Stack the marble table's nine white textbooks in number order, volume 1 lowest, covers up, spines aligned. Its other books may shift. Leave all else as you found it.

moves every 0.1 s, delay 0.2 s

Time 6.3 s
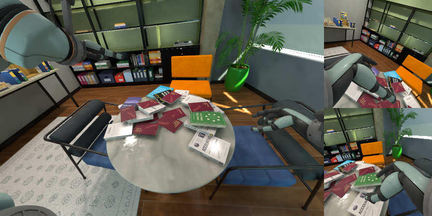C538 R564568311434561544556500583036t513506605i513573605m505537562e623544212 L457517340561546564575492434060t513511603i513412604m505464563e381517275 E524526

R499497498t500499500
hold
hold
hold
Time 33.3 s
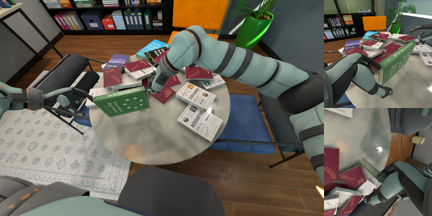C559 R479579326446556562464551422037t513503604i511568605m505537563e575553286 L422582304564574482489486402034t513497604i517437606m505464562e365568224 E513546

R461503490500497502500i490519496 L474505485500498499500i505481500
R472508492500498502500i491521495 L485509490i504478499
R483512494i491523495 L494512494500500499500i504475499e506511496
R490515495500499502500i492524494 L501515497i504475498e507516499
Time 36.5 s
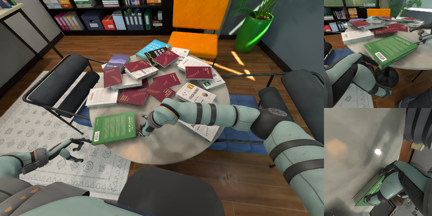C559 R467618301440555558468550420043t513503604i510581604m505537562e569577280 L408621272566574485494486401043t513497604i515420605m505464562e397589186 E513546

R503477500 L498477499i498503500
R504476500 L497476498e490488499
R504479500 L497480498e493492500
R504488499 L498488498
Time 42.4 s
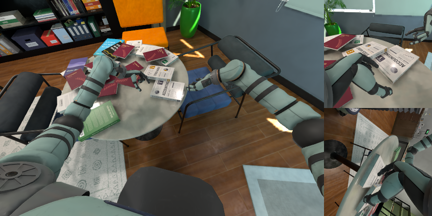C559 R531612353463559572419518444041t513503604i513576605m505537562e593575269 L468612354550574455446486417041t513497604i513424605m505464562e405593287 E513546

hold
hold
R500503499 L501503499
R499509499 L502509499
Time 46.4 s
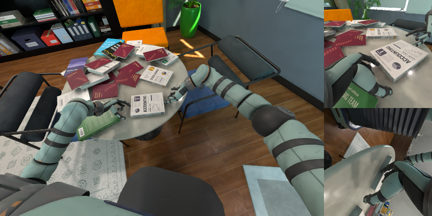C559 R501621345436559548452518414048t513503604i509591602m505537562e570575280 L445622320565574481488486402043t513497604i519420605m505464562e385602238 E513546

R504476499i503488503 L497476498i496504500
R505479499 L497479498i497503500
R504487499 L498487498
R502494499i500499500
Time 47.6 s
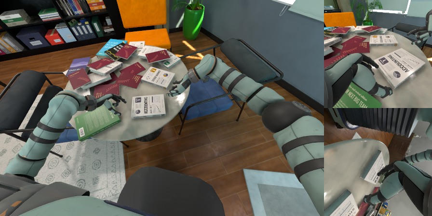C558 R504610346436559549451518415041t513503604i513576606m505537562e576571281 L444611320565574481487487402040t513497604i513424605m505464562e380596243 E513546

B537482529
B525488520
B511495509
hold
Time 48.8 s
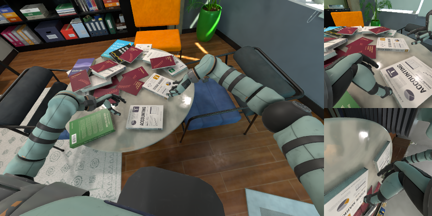C559 R503610345436559549451517414041t513503604i513576606m505537562e575570281 L443611319565574481487486402040t513497604i513424605m505464562e379595240 E513546

R503499499500503501500 L503498506499502501500
R506500499500506501500 L506498514497505502500
R510501500500511502500 L509497523495508504500
R512501500500515503500 L512496532494511506500e506486557
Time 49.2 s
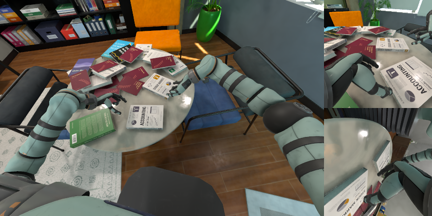C559 R504610345437559551448517416041t513503604i513576606m505537562e576571281 L444611321564574478485485402040t513497604i513424605m505464562e379595243 E513546

R513501500501516503500 L514496538494513507500e514485563
R513501500501515503500 L515496540493514507500e521483564
R510500499500512502500 L515496541492514507500e529482563
R507499499500508502500 L515495542493514507500e537482560
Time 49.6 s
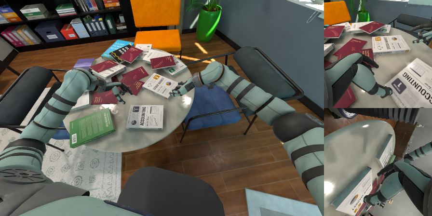C559 R509612346448557564431515430041t513503604i513576605m505537562e584576275 L448610336551576460470473409040t513497604i513424605m505464562e382589265 E513546

L515495541493514507500e545480557
L516496540493514507500e553477554
R500498498500500500500 L516496539494514507500
L515497535495512507500
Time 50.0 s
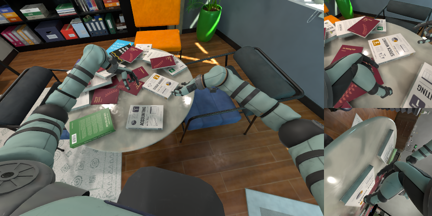C559 R512612346453556569424514437041t513503604i513576605m505537562e588578271 L454609354533574441454458422040t513497604i513424605m505464562e397580292 E513546

L512497525496509505500
L508497514498506503500
L504498504500503502500
R500498498
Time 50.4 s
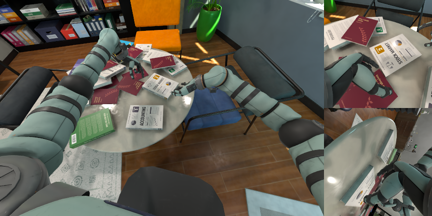C559 R511612346453556569424514437041t513503604i513576605m505537562e588578271 L458608368517570430445448435040t513497604i513424605m505464562e423566310 E513546

L501499497
hold
hold
hold
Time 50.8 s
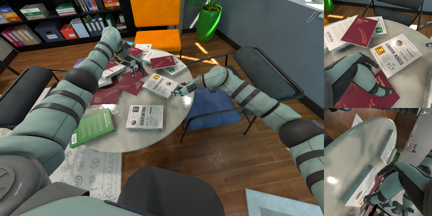C559 R512612346453556569424514437041t513503604i513576605m505537562e588578271 L459608369515570430445447435040t513497604i513424605m505464562e429562312 E513546

hold
R500501499 L501503497500501500500e507493502
R499503499 L501509497e510494503
R500505499 L500514497e516497502
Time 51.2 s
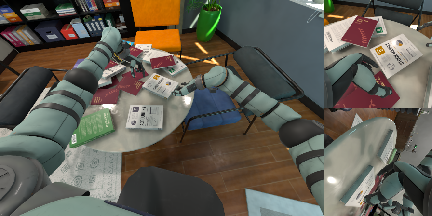C559 R512612346453556569424514437041t513503604i513576605m505537562e588578271 L459609369515570430445447435040t513497604i513424605m505464562e429562312 E513546

R500507499 L501517496e526494503
R500508499 L501514495e522495502
R501508498500501500500 L501510494e509501500
R500508498 L500506494e502504499
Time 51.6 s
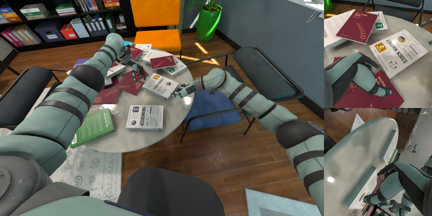C559 R511615346453556569424514437041t513503604i513576605m505537562e587580271 L459616369514570430444447436040t513497604i513424605m505464562e435560313 E513546

R500508499 L499503495e499504498
R500507499 L499500495e496505498
R500506498 L498499494e491507497
R500505498 L497499490e480515494
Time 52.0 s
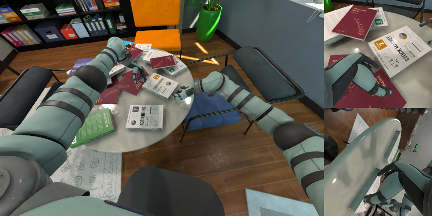C559 R511620346454556569423514437041t513503604i513576605m505537562e586582270 L459619368514570430444447436040t513497604i513424605m505464562e437561313 E513546

R500504499 L495498486e471522490
R500503499 L493497487e477518491
R500501499 L495497490e487510495
R498499500 L501498492e494505497
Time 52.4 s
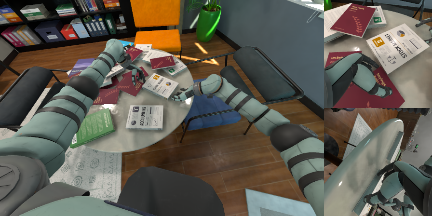C559 R511623346454556569423514437041t513503604i513576605m505537562e585583270 L457620366514570430444447436040t513497604i513425605m505464562e427568310 E513546

R495499502 L506498492
R494498503 L507498493
R494497503 L506497494
R494496503 L506496495
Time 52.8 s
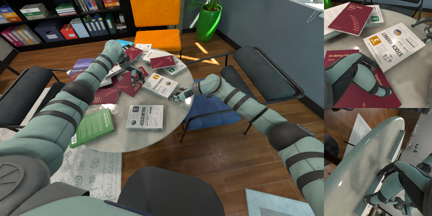C559 R510623347454556569423513437040t513503604i513575606m505537562e583583270 L458619363514570430445447435040t513497604i511425605m505464562e421572308 E513546

R495493502 L506494496i504500501
R496486501i498507499 L505487495
R496479500i497509499 L505479494i505502501
R496472499i496511499 L504472494i506503501
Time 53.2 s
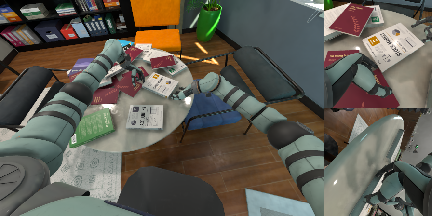C559 R509621347453557568424514437038t513503604i516569606m505537562e583582271 L458618362514571431446447435041t513497604i510422605m505464562e420572307 E513546

R495466499i496511499 L503467494i506504501
R495463499i495511499 L503463493i507504501
R494461498i495510499 L503460492i507504501
R494462497i494510499 L503461492i508504501
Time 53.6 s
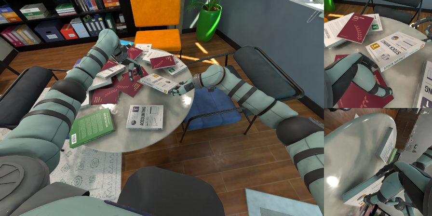C559 R509609347453557568424514437039t513503605i516573605m505537562e586577272 L458606362514571431447447434041t513497604i510423605m505464562e416568307 E513546

R493464497i494509498 L503465492i508505501
R494472499i493506498 L503473492
R495481501i492503498 L504481493i509506502
R496489502i493499499 L505489495
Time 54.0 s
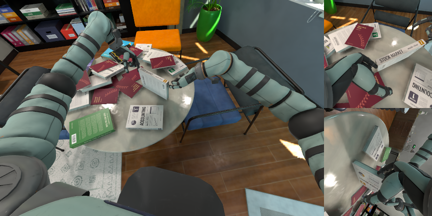C559 R508595344453557568424514436044t513503604i516581605m505537562e590570274 L457591360514571431447447434041t513497604i510423604m505464562e411562308 E513546

Ri492496500 Li510507502
Ri492495500
Ri492495500 Li511509502
Ri493496500
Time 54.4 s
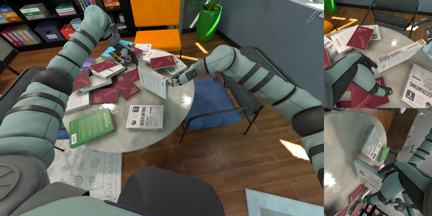C559 R507591344453557567425514436044t513503604i514581605m505537562e590568275 L456588360514571431447447434042t513497604i510422605m505464562e411559308 E513546

R496498502i494499499 Li512509501
Li511507501
Ri495509499
Ri495515499 Li509500500
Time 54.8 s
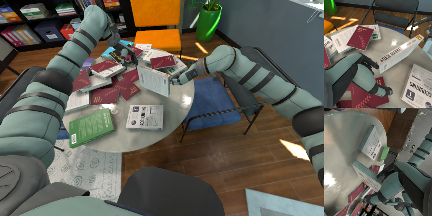C559 R508591344453556568424514436036t513503604i511565605m505537562e590568275 L456588360514571431447447434038t513497604i513429606m505464562e410559308 E513546

Ri495519499 Li508496500
Ri495522499 Li508492500
Ri496525498 Li507489501
Ri496527497 Li507487500
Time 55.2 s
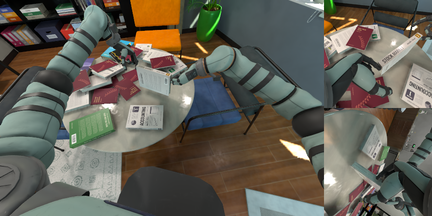C559 R508591345454556568424514437034t513503605i512562604m505536562e590568274 L456588360514571431446447435034t513497604i516436605m505464562e410559308 E513546

Ri496528496 Li507485500
R494496500501500501500i495528495 L507496494499501498500i507485499
R494492500501499501500i494525495 L506493489499500498500i507488499
R493490498501497501500 L502490481500497497500i508497500
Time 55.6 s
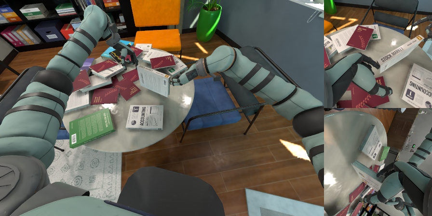C559 R508591344453557568424514436040t513503605i514575605m505537562e591568274 L456588360514571431447446434040t513497604i513424605m505464562e411559308 E513546

R492490494500493501500i493497500 L495489471500493497500i508506502
R491490490500489500500i494486505 L490490461499489498500i507511503
R490493488501487500500i494480507 L488493454498486498500i506514504e456504466
R488496488501486501500i495475507 L489496450498484498500i505516504e456502461
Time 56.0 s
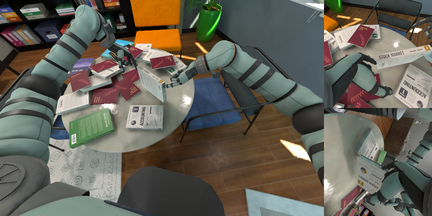C559 R505588341445556562432513428054t513503604i513603597m505537562e589566276 L454584351521572434454447428047t513497604i514410602m505464562e401560303 E513546

R486497488500485501500i495472506 L490497448499484498500i505518504e458496458
R485499488500486501500i496472504 L493499450499486497500i507519503
R485501489501488500500i496478502 L496501456498488497500i508518503
R486506491501491500500i497489500 L499504466498491497500i509515502
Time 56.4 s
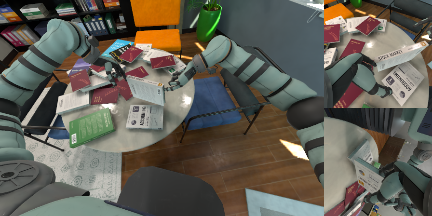C559 R501587335431556545453513413043t513503605i513581604m505537562e586563279 L448583331538572442475448418044t513497604i510417604m505464562e380558285 E513546

R490510494500495501500i497503501 L501508479499496498500i508509501
R495512496500498501500i497512501 L501511489499499498500i506502500
R498512496i496519502 L500511494i505496500e499512495
R499509492i496523501 L500508493i505492500e499513494
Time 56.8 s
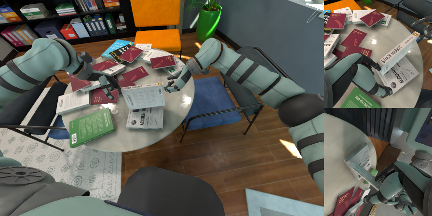C559 R497591332426556536465514407030t513503604i513554603m505537562e581563281 L447587320546571447485447416034t513497604i515437606m505464562e371553271 E513546

R498505486i496525500 L501504487i504489500
R497502479i497526499 L502502481i504488500
R496502474i498527498 L502501476i503486500
R495504471i498527497 L502503472i503484500
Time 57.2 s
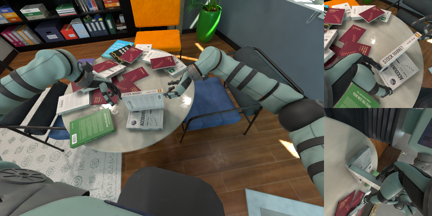C559 R498595328426556536465514407034t513503605i512562605m505537562e583566279 L446591316546571446485447417034t513497604i516436605m505464562e369557268 E513546

R494508469i498525496 L502507469i503483499e494506480
R493511470i497519496 L503511469i504486499e495514479
R494516473i495508497 L503516471500501498500e497519479
R497522479i495496501 L503522477i505502501e499521482
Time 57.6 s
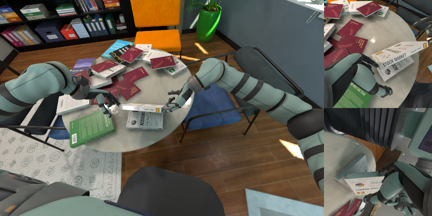C559 R497598316425556536466514407048t513503604i515590603m505537562e589570275 L445594304546571447486447416043t513497604i512418604m505464562e365555259 E513546

R498526488i495489503 L502526487i505507502e502522489
R498526497i495485504 L502526496i505510502e504522495
R498524503i495482504 L503524502i505512502e506521501
R498520505i495481504 L504520503i505513502e506518503
